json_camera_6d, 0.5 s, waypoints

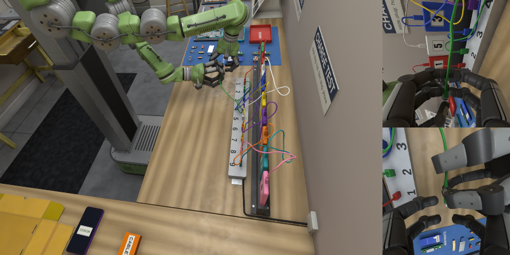R 141 -270 1006, -10 57 81, -98 -21 2, 23, tips 19 -20 131, 18 20 131, -18 17 130, -18 -17 130. L 145 -233 969, 99 -2 13, -9 59 81, 0, tips 19 6 129, 18 -3 129, -18 -12 130, -18 11 130. Base. Camera 756, -14 -61 -78
{"right": {"position": [0.141, -0.270, 1.006], "rotation": [-0.182, 0.792, -0.582, -0.978, -0.207, 0.024], "gripper": 0.023, "thumb": [0.019, -0.020, 0.131], "index": [0.018, 0.020, 0.131], "middle": [-0.018, 0.017, 0.130], "ring": [-0.018, -0.017, 0.130]}, "left": {"position": [0.145, -0.233, 0.969], "rotation": [0.093, 0.810, -0.579, -0.092, 0.586, 0.805], "gripper": 0.000, "thumb": [0.019, 0.006, 0.129], "index": [0.018, -0.003, 0.129], "middle": [-0.018, -0.012, 0.130], "ring": [-0.018, 0.011, 0.130]}, "base": [0.000, 0.000, 0.000]}

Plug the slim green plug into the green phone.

{"right": {"position": [0.144, -0.284, 1.002], "rotation": [-0.182, 0.794, -0.580, -0.980, -0.198, 0.036], "gripper": 0.024, "thumb": [0.019, -0.021, 0.131], "index": [0.018, 0.020, 0.131], "middle": [-0.018, 0.020, 0.130], "ring": [-0.018, -0.020, 0.131]}, "left": {"position": [0.145, -0.233, 0.969], "rotation": [0.093, 0.810, -0.579, -0.092, 0.586, 0.805], "gripper": 0.000, "thumb": [0.019, -0.014, 0.113], "index": [0.018, 0.027, 0.101], "middle": [-0.018, 0.019, 0.103], "ring": [-0.018, -0.020, 0.103]}, "base": [0.000, 0.000, 0.000]}
